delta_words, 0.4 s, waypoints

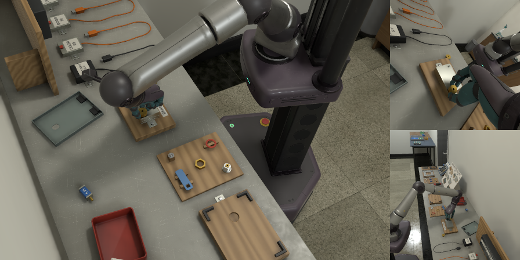R -90 950 763, -1 100 1, 47 -1 88, 20, tips 15 29 125, 24 63 125, 7 65 125, -10 40 66, -21 39 59. Base. Camera 1013, 4 80 59, 100 -6 0

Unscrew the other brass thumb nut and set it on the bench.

R right 1 down 2 tipnear 1 cw 4 tipright 1 close 17t501510497i499497498m499496498r500500496l500500497 B500500500
